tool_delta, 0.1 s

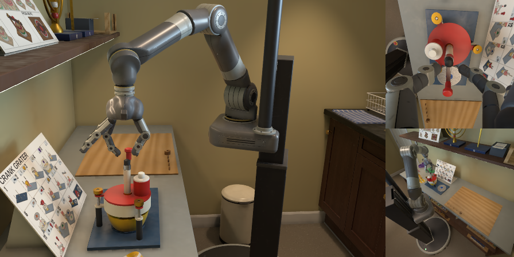R -200 392 1080, 0 100 0, -100 0 -10, 33, tips 0 -29 176, 30 125 157, 0 27 178, -30 124 157. Base. Camera 672, 1 28 96, 100 -3 0

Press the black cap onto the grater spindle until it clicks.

R500500500500500500501t500500500i500500501m500500500r500500500 B500500500
